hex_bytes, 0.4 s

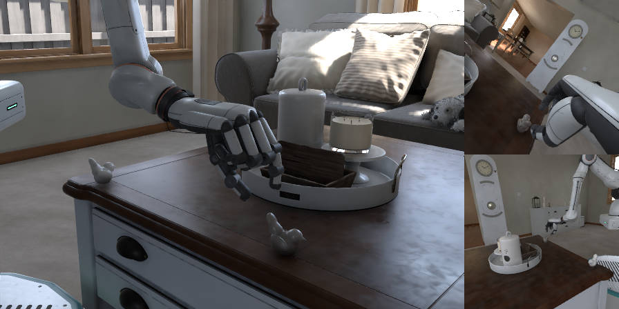R 49 288 815, 41 89 -21, 79 -46 -40, 23, tips 21 35 177, 21 97 178, 9 62 105, -14 57 94, -30 56 85. Camera 407, 0 28 96, 100 -1 0

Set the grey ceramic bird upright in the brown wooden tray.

7F97EF8538037FA819D36800800800800800800800800800800800800800800800
